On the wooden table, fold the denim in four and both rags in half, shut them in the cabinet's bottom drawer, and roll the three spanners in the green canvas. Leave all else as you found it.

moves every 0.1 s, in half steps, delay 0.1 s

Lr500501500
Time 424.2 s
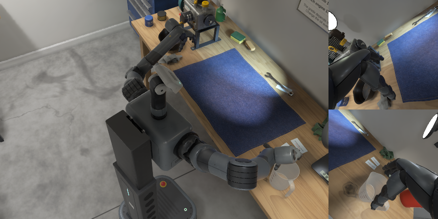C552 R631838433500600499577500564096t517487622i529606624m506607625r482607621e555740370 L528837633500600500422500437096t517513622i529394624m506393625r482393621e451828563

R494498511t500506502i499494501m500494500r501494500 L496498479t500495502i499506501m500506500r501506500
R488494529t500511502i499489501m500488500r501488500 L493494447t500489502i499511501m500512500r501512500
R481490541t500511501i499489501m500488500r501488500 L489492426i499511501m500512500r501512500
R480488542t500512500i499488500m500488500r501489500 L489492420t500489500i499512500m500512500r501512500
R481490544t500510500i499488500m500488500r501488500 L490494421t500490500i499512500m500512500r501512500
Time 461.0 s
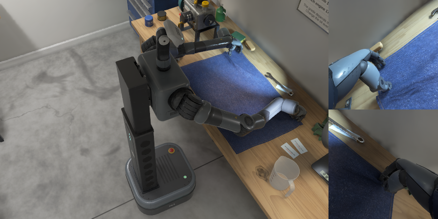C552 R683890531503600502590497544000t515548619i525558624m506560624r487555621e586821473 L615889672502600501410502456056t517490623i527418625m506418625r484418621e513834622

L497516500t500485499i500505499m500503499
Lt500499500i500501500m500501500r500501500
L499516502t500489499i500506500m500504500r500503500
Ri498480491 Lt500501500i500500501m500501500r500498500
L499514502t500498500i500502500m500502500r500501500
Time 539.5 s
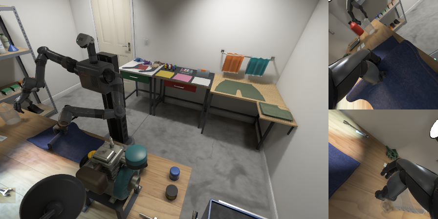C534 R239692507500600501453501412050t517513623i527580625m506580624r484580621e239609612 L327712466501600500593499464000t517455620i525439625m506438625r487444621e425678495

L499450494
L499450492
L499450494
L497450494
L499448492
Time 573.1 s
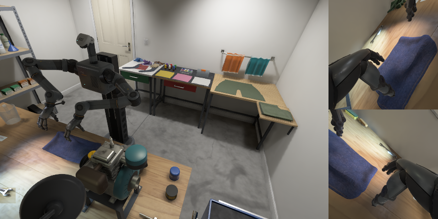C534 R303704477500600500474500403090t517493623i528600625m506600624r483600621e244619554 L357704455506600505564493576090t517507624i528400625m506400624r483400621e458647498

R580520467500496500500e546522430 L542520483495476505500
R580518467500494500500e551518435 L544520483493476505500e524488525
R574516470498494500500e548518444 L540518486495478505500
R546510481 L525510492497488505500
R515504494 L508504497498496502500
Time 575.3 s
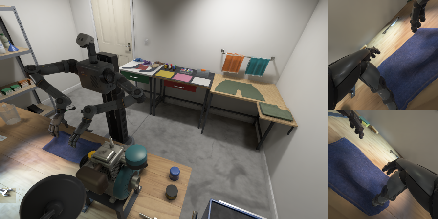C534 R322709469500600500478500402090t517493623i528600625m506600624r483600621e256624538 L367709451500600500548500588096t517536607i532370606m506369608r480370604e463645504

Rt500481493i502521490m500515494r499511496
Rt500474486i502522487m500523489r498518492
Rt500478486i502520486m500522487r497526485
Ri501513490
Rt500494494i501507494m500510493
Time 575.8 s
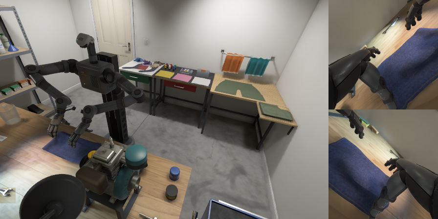C534 R322709469500600500478500402096t516469612i531623612m506621615r481617614e256624538 L367709451500600500548500588096t517536607i532370606m506369608r480370604e463645504

Rr499506496
Rr500503498
R500504500t501505504i499494506m500493506r501495505 L500504500t500496502i499505505m500506505r501505505
R500510500t500508508i499488510m500488510r501488510 L500510500t500493507i499511509m500512509r501511509
R500516500t500511509i499488510m500487510r501487510 L500516502t500489509i499512510m500513510r501512510
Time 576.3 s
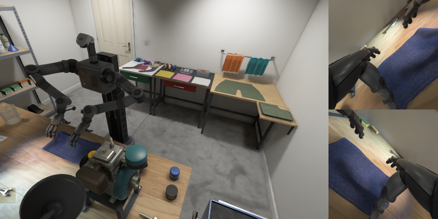C534 R322709469500600500478500402096t516464607i532629607m506630609r480630605e256625538 L367709451500600500548500588096t517536607i532371607m506370609r480370605e463645504

R500518498t500511507i498486509m500487509r501487509 L500518500t500488508i499512509m500512509r501513509
R500518498t500512506i499487508m500487508r501487508 L500518500t500488506i499512508m500512508r501512508
R500516500i499487507m500487506r501488506 L500518502t500491504i499513508m500512507r501512507
R498518502i499488505m500487503r501487503 L502518502i499513506m500513504r501512504
R498518500t500503501i499488503m500488501r501488501 L502518500t500497501i499513504m500513502r501512502
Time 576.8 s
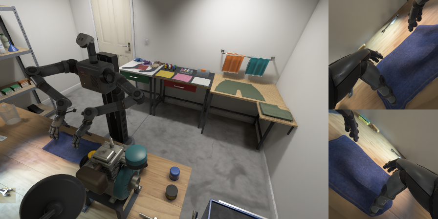C534 R322714469500600500478500402096t517481619i529607623m506607624r482608620e257629537 L367714451500600500548500588096t517518620i529391622m506391624r482391620e463648504

R500516500m500495500r501494500 L500516500t500497501r501506500
R500518500t500503501m500496500r500496500 L500516500t500496502r500505500
R500518500t500506503 L500518500t499493503m500502500r500503500
R500516500t500511504 L500518500t499489503
R500516498t500511503e505504495 L500516502t500492502i500504501m500503500
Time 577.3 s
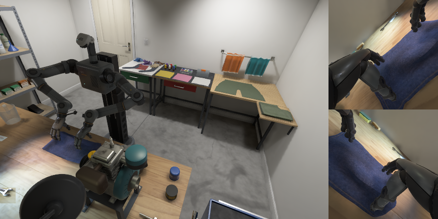C534 R322719469500600500478500402095t517485621i528597625m506598625r483598621e257631537 L367719451500600500548500588095t517514622i528402625m506402625r483401621e462651504

R500518500t500506501i500495500m500497500 L500518502t500501500i500501500m500501500
R500516500t500503500i500501500m500501500 L502518500t500501500
R500514500t500509501i500496500m500498500 L500514500t500493501i500500499m500501500
R500512500t500501500i500503500m500501500 L500512500t500479503i500507501m500504500
R500512500 L500512500t500497501i500499500m500499500
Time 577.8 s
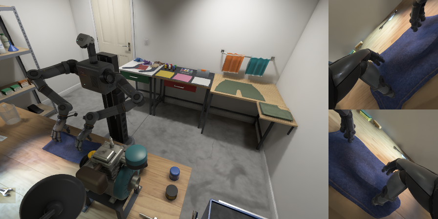C534 R322723469500600500478500402080t517499624i528595625m506596625r483598621e258634536 L367723451500600500548500588084t517504624i528404625m506404625r483402621e462654505

R500512500 L500512500t500504499
R500512500m500501500 L500512500t500509498
R500512500 L500514500i500498499
R500512500 L500514500
R500512500 L500512500
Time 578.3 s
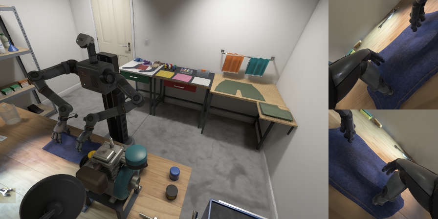C534 R322726469500600500478500402084t517497624i528597625m506597625r483598621e259636536 L367727451500600500548500588084t517504624i528403625m506403625r483402621e461656505

R500512500 L500512500
R500508500 L500510502
R500504500 L500506502
hold
hold
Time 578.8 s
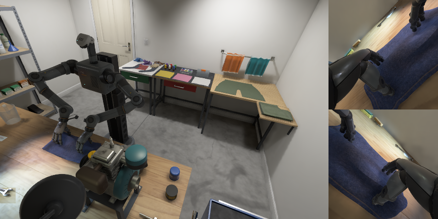C534 R322729469500600500478500402084t517497624i528597625m506597625r483598621e259638536 L367729451500600500548500588085t517504624i528403625m506403625r483402621e461658506

hold
L500500500
R500502500 L500502500
R500506500 L500506500
R500506502 L500506500
R500506502 L500506500
R500506500 L500506500
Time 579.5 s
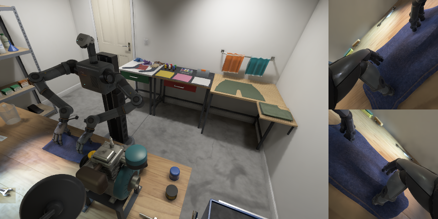C534 R322730469500600500478500402084t517497624i528597625m506597625r483598621e259639536 L367730451500600500548500588085t517504624i528403625m506403625r483402621e461659506

R500506500 L500506500
R500506500 L500504500
R500506500 L500504500
R500504500 L500506500
R500504500 L500506500
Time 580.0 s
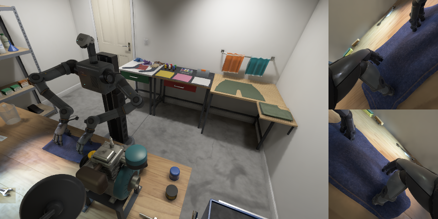C534 R322732469500600500478500402084t517497624i528597625m506597625r483598621e260640536 L367732451500600500548500588085t517504624i528403625m506403625r483402621e460659506

R500506500 L500506500
R500506500
R500506500 Lm500499500
hold
Lt501499500
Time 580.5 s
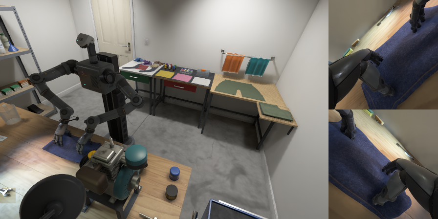C534 R322733469500600500478500402084t517497624i528597625m506597625r483598621e260641536 L367732451500600500548500588085t517504624i528403625m506403625r483402621e460660506

hold
Lm500499500
hold
R500504498t500498500i500502499m500503500r500502500 Lt500501500i500498500m500497500r500498500
L500506500m500496500
R500504500t500498500
R498506500i500501500m500503500 Lt501501500m500497500
Rt500498500i500502501m500505500r500502500 Lt501503500i500498500m500495500r500498500
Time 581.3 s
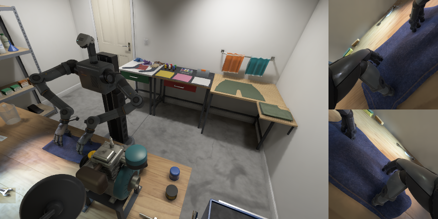C534 R322733469500600499478499402088t517494624i528599624m506599624r483599621e260641536 L367732451500600500548500588088t517505623i528401625m506400624r483401621e460660506

Rt500498500 Lt501504500
R500506498t500498500 Lt501504499i500498500
L500506500
Rt500498499i500502499m500504500r500502500 Lt500503499i500497500m500496500r500498500
Lt500503498
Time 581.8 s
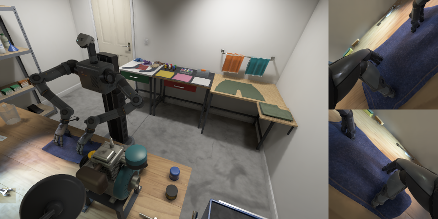C534 R322733469500600499478499402093t517492623i529601625m506602624r483601621e260641536 L367732451500600500548500588095t517509623i529398624m506397624r483399621e460660506

Li500498499
Rt500499500 L500506498t500500499
Ri500504499 Lt500501500i500503501m500499500r500501500
L500506500t500490503i499510503m500505501r500505500
R500508500m500503501 Lt500477504i499517504m500509501
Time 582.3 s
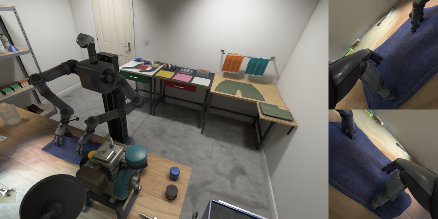C534 R322733469500600499478499402096t516490623i529602625m506604624r482603621e260641536 L367733451500600499548501588096t517511621i529397624m506395624r482398621e460660506

Ri500502499m500502501 L500508500t500471503i499519503m500511501r500504500
R498506498t500499500i500503499m500503501r500502500 Lt500479503i499515501m500513500r500503500
L502510500t501490502i499511498r501508500
Rt500497499i501506498m500504500r500504500 L502508498t501499502i500505499m500503500r501506500
Ri500502499 Lt501509499i501493499m500493500r500498501
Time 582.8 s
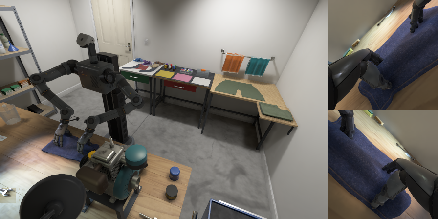C534 R322733469500600499478499402096t516489622i529606623m506607625r482605621e260642536 L367732451500600500548500588059t516489627i527416626m506410625r483408621e460660506

L502508500t501520497i502485500m500485500r499489500
Ri500499501 Lt500523495i502482498m500484499
R500506500 Lt500522494i501485497m500488499r499491499
Rm500499500 Lt500515495i501488496m500492499r499494500
L500504498t501510496i501491496m500494499
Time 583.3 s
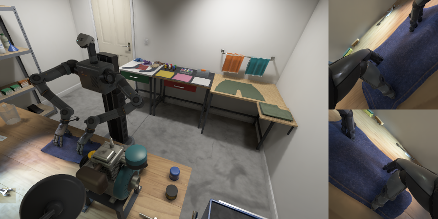C534 R322733469500600499478499402096t516487622i529606624m506610625r482607621e260642536 L367733451500600500548500588096t517512622i529396624m506394624r482396621e460660506

Lt500509496i500499500m500500501r500501500
Rm500498500 Lt500488503i499517505m500514501r501507500
R500508500 Lt500474505i498523505m500518501r501512500
Rm500498500 Lt500476505
R500506502m500497501 Lt500489502i499510500r501508500
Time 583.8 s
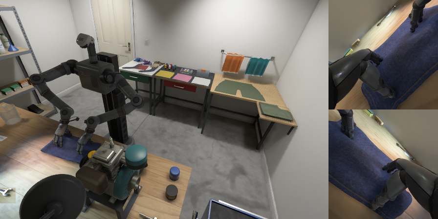C534 R322734469500600499478499402096t516487622i529605624m506609624r482607621e260642536 L367732451500600499548501588082t517504623i528407627m506404625r483402621e460660506

Ri500502499 Lt500494502i499510498m500511499r501509500
Lt500499502i499508498r501513500
Rt501498499i501505498m500498500r500502499 Lt500500501i500504499m500505500r501508500
Lt500508499i501491500m500491501r499494501
Ri501506497 Lt500515496i502481499m500479500r498483500
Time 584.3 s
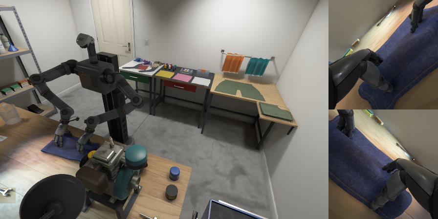C534 R322734469500600499478499402096t517486622i529605624m506609624r482608620e260642536 L367732451500600500548500588065t517497626i527416625m506415624r484416621e460660506

R500506500 Lt500517496i502479498m500477499r498478499
Ri500504497 Lt500514496i502481496m500480498r499484498
R500508500i500504497 Lt500509497i501490497m500486498
Ri501504497m500498501 Lt500502499i500498499m500491498
R500506502i501505496
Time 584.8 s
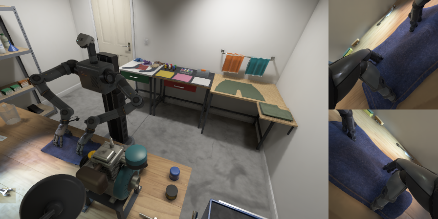C534 R322734468500600499478499402096t517485621i529607623m506609623r482609620e260642536 L367733451500600500548500588096t517516621i529391622m506388623r482392620e460660506

Rt500498499i501509493m500501500r500501499 L500502498t500500499i500500499m500496498r500498499
Ri501506495 L500504498t500501499
Rt500497498i500502499m500502499r500503498 L500506500t500503498i500497498m500499498r500496498
Rm500503499 L500506500m500503500
R500506500t500496498i500499501m500505497r500504498 L500506500t500504498i501495498m500501499r500496498
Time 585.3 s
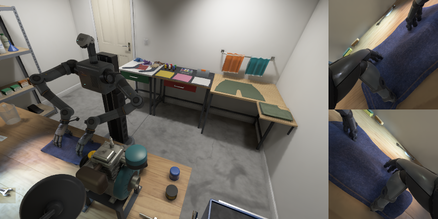C534 R322734469500600499478499402096t517483620i530614618m506610622r482611618e260642536 L367733451500600500548500588096t517517619i530390621m506384621r482389619e460661507

Rm500505497 L500506500i500496498m500502500
R498506500t500496498i500502499m500506496r500504498 L500506500t500504497i501494496m500500498r500497498
Rm500505497 Lt501504498r500498498
R500504498m500504498 L500506500i500497498
Lt500502499i500500501
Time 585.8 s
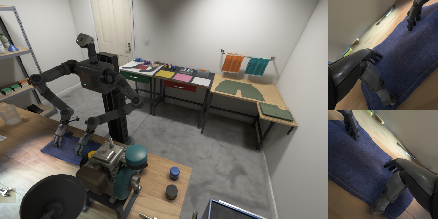C534 R322735469500600500478500402096t517478617i530615618m506618618r481616616e260642536 L367734451500600500548500588096t517522617i530383617m506384618r481385616e460661507

R500502500t500497499i500503498m500504498r500502499 L500504500t500503499i500499500m500498499r500498498
R500504500m500503499 L500506500i500501500r500498499
Rt500496499i501505497m500504498r500503498 Lt500505499i500498498m500495498r500496498
R500504498i500504497 Lt500505498
R500504498r500502498
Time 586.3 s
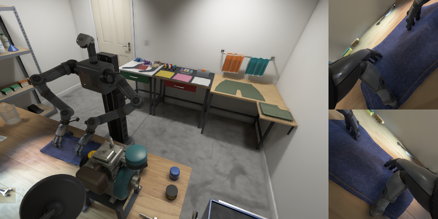C534 R322735469500600500478500402096t517475616i530619616m506622616r481618614e260643536 L367735451500600500548500588096t517525616i530382616m506381617r481381614e460661507

R500504498i500500499r500501499 L500504500m500497499
R500504500t500498498i500501499m500502498r500502498 L500506500t500502499i500498499m500496498r500498498
R500504500i500501500 Lm500496498
Rt500496497i500503498m500503497r500504497 Lt500504496i500497497m500495496r500497497
R500504498i500502499 Li500497497m500496497
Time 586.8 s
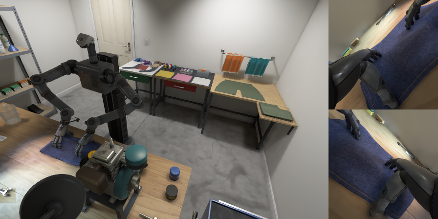C534 R322736469500600500478500402096t517476616i531621614m506624614r481621612e260643536 L367735451500600500548500588096t517529614i531379615m506376614r481379612e460662507

R500504498t500493496 L500504500t500502497
R500504500t500494495i500501499m500499500 L500504500t500499500i500498498m500501501
R500504502t500499497i500502498m500501500r500502499 Lt500500498i500497497m500501500r500497498
R500504500t500500498i500503498 L500504500
R500504500t500498497i501504496m500502498r500503497 Lt500503497i500497497m500499498r500496497
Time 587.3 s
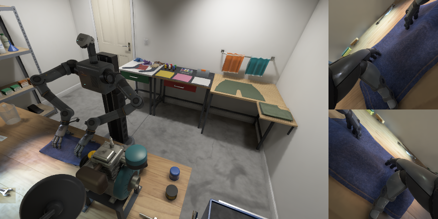C534 R322736469500600499478499402096t517468611i531624612m506626612r480624610e260644536 L367736451500600500548500588096t517531611i531375610m506374612r480376610e460662507

R500504500t500498498i500504496m500502498 L500504500i500499499
R500504500i500501498 L500504500m500499499
R500504498i500500501 L500504498i500500501
Rt500498498i500501500m500502498r500502498 L500504498t500502498i500498499m500497498r500498498
R500504500m500502498 L500504500t500502499
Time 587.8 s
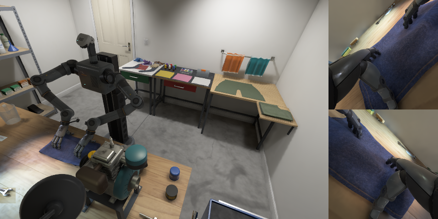C534 R322737469500600499478499402096t517467609i531627609m506629610r480627607e261644536 L367736451500600500548500588096t517533608i531373609m506372610r480373607e460662507

Rt500496497i500503497m500504496r500504497 L500506500t500504497i500497497m500495496r500497497
R500504500 Lt500503498i500497498
R500504500t500497498i500502498m500503498 Li500498498
R500504498m500500501 L500502498
Ri500501499m500499502 L500504498
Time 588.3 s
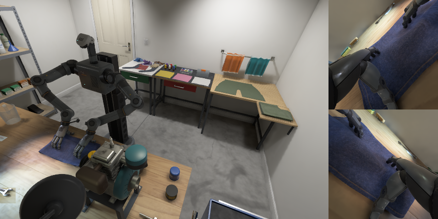C534 R322738469500600500478500402096t517464607i532630606m506633606r479631604e261645536 L368737451500600500548500588096t517537606i532370606m506367606r480370604e460663507

R500504500m500498502 Lm500501501
L500504500
Ri500499501m500498502 Lm500502502
R500506500m500497502 L498504500
Li500501501
L500504500m500502502
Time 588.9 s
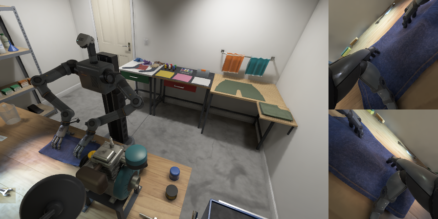C534 R322738469500600499478499402096t517463606i532630606m506632607r479631604e261645536 L367737451500600499548501588096t517537606i532370606m506367606r480370604e459663507

Rm500496502 Lm500503503
hold
R500496500i500499501 L500496500
R500480500m500496503 L500482500i500501501m500503502
R500468500 L500468500
R500460500m500501500 L500460500m500501500
R498460500m500502499e492472501 L500458502m500499499
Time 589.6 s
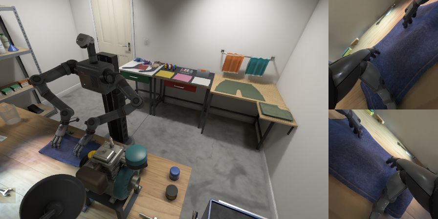C534 R322734469500600500478500402096t517463606i532629607m506628609r479631604e259642536 L367733451500600500548500588096t517537606i532371607m506370609r480370604e461660507

R500460500m500502498e492468501 L498460502i500499500
R485464510e485470508 L502464500
R457466523500504500500i500500499m500501499e466468528 L506466499500498500500
R439466534500506500500 L507466503
R433468539500506500500 L507468505502498498500
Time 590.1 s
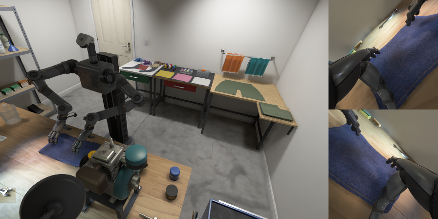C534 R318724471500600500477500403096t517463606i532629607m506631607r479631604e255635539 L368724451500600500548500588096t517537606i532370607m506369608r480370604e462654506

R433468539502506500500 L509466505502496498500
R433468537502506500500e459462559 L511468502
R435468537 L511470502500498500500
R437468536500504500500 L511468502500498500500
R435468539502506502500 L509468503500498500500
